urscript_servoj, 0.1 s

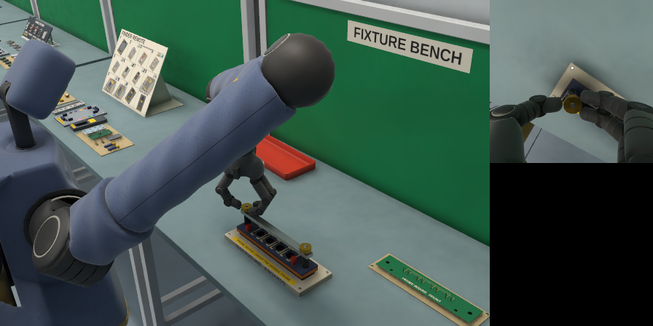R joints 135 28 -119 132 -60 25 -116, 544 -81 94, 0 0 -100, 60 -80 0, 27, tips 0 -25 158, 15 24 160, -15 24 160. Torso joints 465. Base. Camera -37 -1177 927, 41 77 -49, 87 -50 -5
servoj([2.3628, 0.4891, -2.0743, 2.3066, -1.0467, 0.4426, -2.0311])
rq_move(210)
set_thumb([0.000, -0.025, 0.158])
set_index([0.015, 0.024, 0.160])
set_middle([-0.015, 0.024, 0.160])
set_torso([0.465])
set_base([0.000, 0.000, 0.0000])

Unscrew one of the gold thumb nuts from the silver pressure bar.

servoj([2.3433, 0.4960, -2.0530, 2.3035, -1.0691, 0.4412, -1.6253])
set_index([0.015, 0.023, 0.160])
set_base([0.000, 0.000, -0.0002])
